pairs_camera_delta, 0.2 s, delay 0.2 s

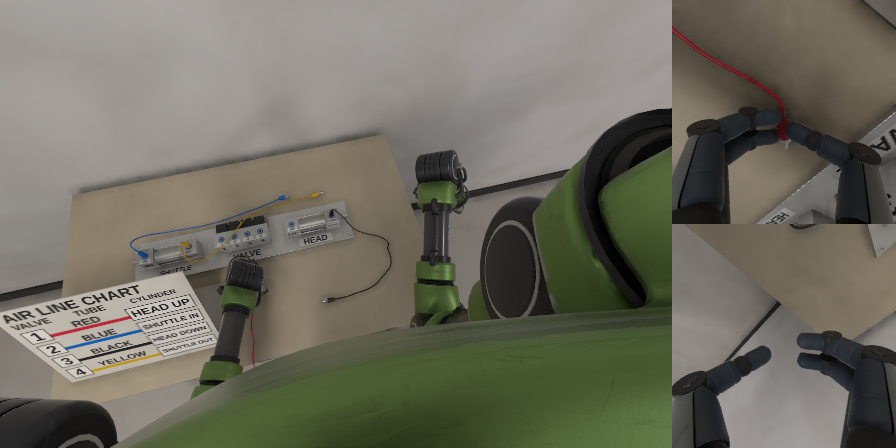R 271 -66 877, -2 7 100, -88 -48 2, 25, tips 0 -21 130, 12 21 130, -12 20 130. L -244 186 964, 7 47 88, -63 -66 41, 4, tips 0 10 128, 12 -11 131, -12 -12 131. Base. Head -19 67. Camera 1822, 0 -40 -92

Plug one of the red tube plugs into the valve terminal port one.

R: position x=+0 y=+0 z=+0 grip=+1 thumb thumb_x=+0 thumb_y=+0 thumb_z=+0 index index_x=+0 index_y=+0 index_z=+0 middle middle_x=+0 middle_y=+0 middle_z=+0 | L: position x=+0 y=+2 z=+4 rotation rx=+0.2 ry=+0.0 rz=+0.0 grip=+7 thumb thumb_x=+0 thumb_y=+4 thumb_z=+0 index index_x=+0 index_y=-5 index_z=+0 middle middle_x=+0 middle_y=-4 middle_z=+0 | base forward=+0 left=+0 turn_left=+0.0
